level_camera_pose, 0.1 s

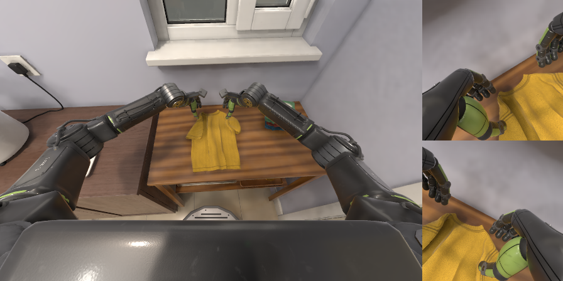R 74 513 495, -25 97 0, -9 -2 100, 52, tips 15 13 124, 21 81 125, 4 81 125, -13 81 122, -28 84 109. L -63 511 495, 26 97 1, -6 3 -100, 52, tips 14 -13 124, 21 -80 126, 4 -80 126, -13 -81 122, -28 -83 109. Base. Head 0 57. Camera 597, 0 84 54, 100 0 0
R519628374475597500491498600052t500500500i500500500m500500500r500500500l500500500 L484628374526597501494503400052t500500500i500500500m500500500r500500500l500500500 B500500500 E500500

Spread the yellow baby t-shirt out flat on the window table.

R520628368478598500488497599061t500495500i500505500m500505500r500505500l500504500 L484628368523597501493503400060t501505500i500496500m500496500r500496500l500496500
